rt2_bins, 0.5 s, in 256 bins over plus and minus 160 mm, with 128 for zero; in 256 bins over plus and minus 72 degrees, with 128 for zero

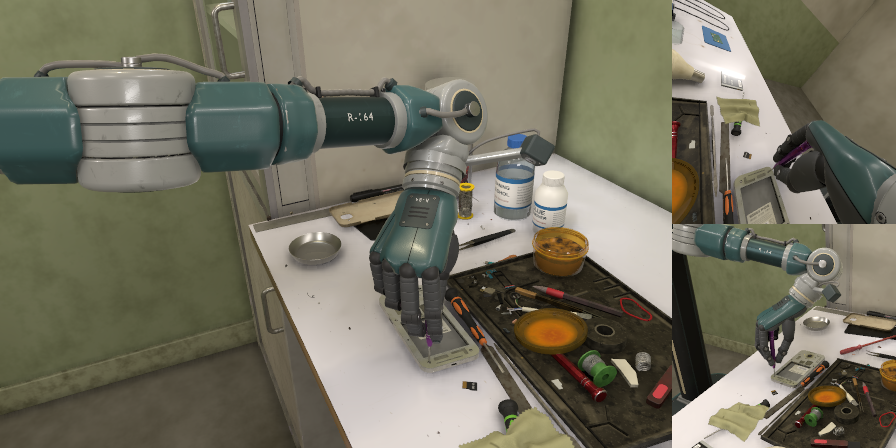R 619 -338 57, -5 -12 -99, -71 -70 12, 0, tips 15 39 124, 24 55 126, 6 51 125, -10 41 61, -21 40 55. Camera 398 -757 447, 26 83 -49, 94 -33 -8

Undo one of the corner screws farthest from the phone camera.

0 127 128 127 128 128 164 255 128 128 128 128 128 128 128 128 128 128 128 128 128 128 128
